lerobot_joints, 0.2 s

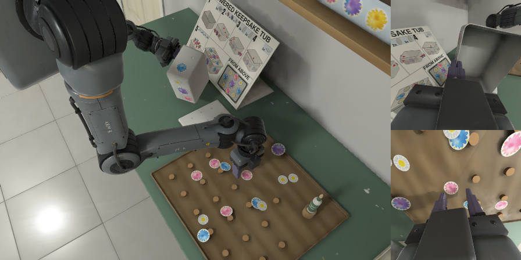R joints -8 -4 21 95 18 -85 60, 339 -386 41, -1 -1 -100, -99 16 1, 48. L joints 27 36 -73 76 0 41 19, 459 25 177, 29 -96 -1, -92 -28 -28, 2. Torso joints 607. Base. Camera -89 -654 923, 38 45 -81, 76 -66 -1
{"right_j1.pos": -8.3, "right_j2.pos": -4.2, "right_j3.pos": 21.1, "right_j4.pos": 94.6, "right_j5.pos": 17.9, "right_j6.pos": -85.3, "right_j7.pos": 59.6, "right_grip.pos": 51, "left_j1.pos": 26.6, "left_j2.pos": 35.6, "left_j3.pos": -72.9, "left_j4.pos": 75.5, "left_j5.pos": -0.3, "left_j6.pos": 40.9, "left_j7.pos": 19.1, "left_grip.pos": 2, "t1.pos": 606.7, "forward.pos": 0.0, "left.pos": 0.0, "turn_left.pos": 0.0}

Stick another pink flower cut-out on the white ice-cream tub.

{"right_j1.pos": -5.5, "right_j2.pos": -4.5, "right_j3.pos": 24.1, "right_j4.pos": 90.3, "right_j5.pos": 16.6, "right_j6.pos": -83.2, "right_j7.pos": 58.1, "right_grip.pos": 51, "left_j1.pos": 26.6, "left_j2.pos": 35.5, "left_j3.pos": -72.8, "left_j4.pos": 75.5, "left_j5.pos": -0.3, "left_j6.pos": 40.9, "left_j7.pos": 19.2, "left_grip.pos": 0, "t1.pos": 606.8, "forward.pos": -0.1, "left.pos": 0.1, "turn_left.pos": 0.0}
